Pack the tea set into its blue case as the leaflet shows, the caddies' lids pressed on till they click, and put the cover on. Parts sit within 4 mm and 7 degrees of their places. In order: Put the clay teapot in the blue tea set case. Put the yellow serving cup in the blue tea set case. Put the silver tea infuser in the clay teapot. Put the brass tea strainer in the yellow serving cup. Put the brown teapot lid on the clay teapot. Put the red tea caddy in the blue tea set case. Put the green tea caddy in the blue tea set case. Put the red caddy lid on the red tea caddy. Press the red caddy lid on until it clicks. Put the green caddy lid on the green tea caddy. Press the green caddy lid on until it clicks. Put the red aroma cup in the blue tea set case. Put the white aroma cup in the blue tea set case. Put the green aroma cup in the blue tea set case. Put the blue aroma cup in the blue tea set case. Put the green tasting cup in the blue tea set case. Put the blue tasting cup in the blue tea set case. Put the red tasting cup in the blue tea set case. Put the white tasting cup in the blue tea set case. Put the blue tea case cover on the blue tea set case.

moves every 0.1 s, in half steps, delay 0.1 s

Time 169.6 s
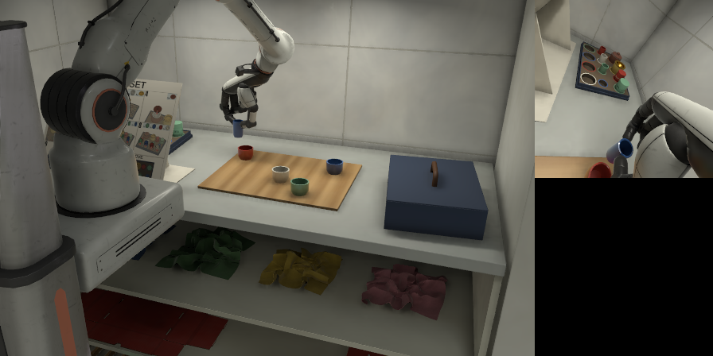C523 R467618627498600501433498574014t524540655i525589656m509563592r486560581l469559574e452500528

R399496535
R398498531
R398498531
R399498532
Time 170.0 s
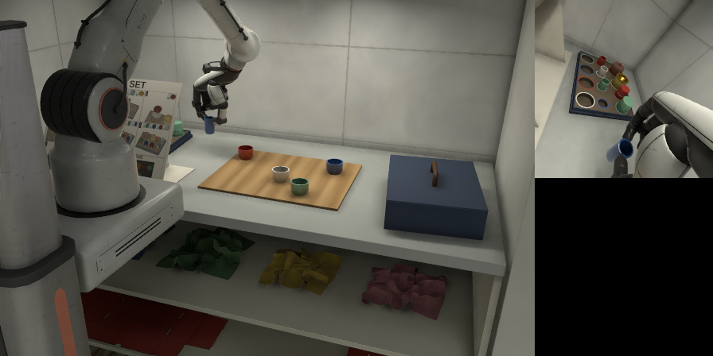C523 R448618634499600501433498574014t524540655i525589656m509563592r486560581l469559574e442498531

R401502534
R403508534
R407516536
R425524532
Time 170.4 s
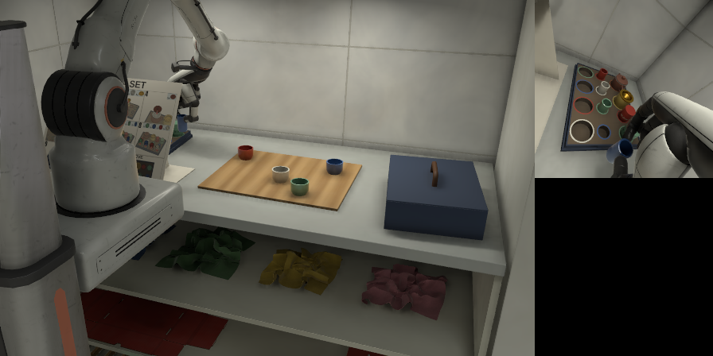C523 R426620642499600501433498574014t524540655i525589656m509563592r486560581l469559574e433500536

R442530525
R469530513
R491526505
R500516500
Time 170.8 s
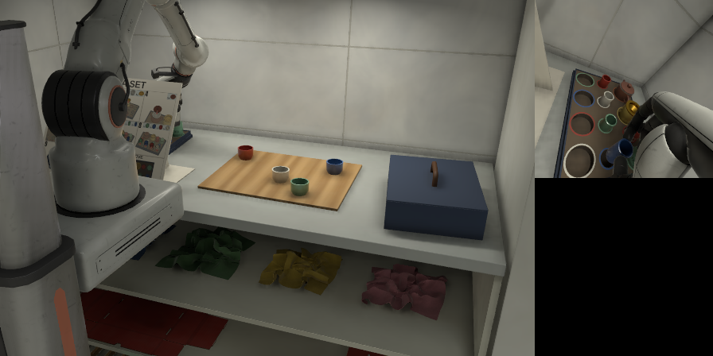C523 R415627647499600501433498574014t524540655i525589656m509563592r486560581l469559574e429505540

hold
R503498497501500502500
hold
hold
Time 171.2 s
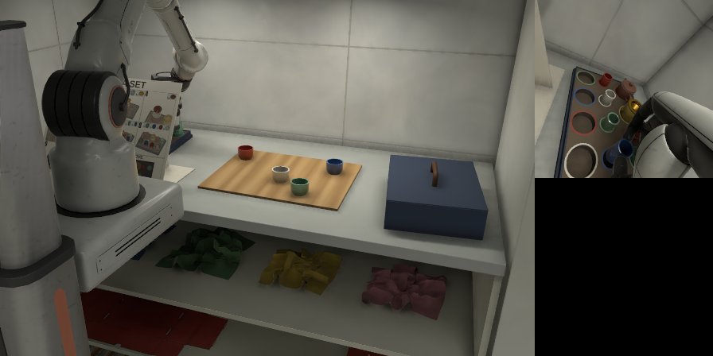C523 R415628647498600502433497574014t524540655i525589656m509563592r486560581l469559574e430505541

hold
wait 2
R505498496
hold
hold
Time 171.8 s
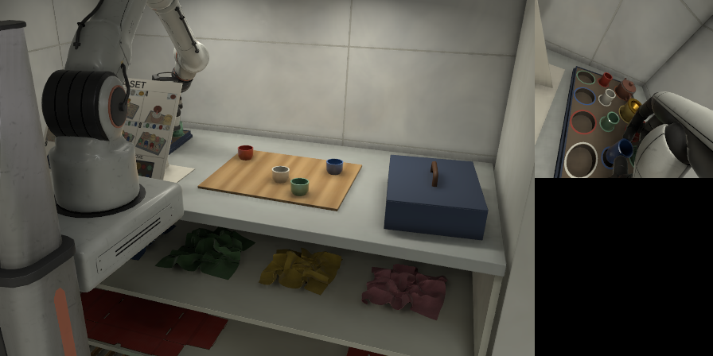C523 R416628647498600502433497574014t524540655i525589656m509563592r486560581l469559574e430505541

R500496497
hold
R499500498
R500504500
R498508501
R500508500
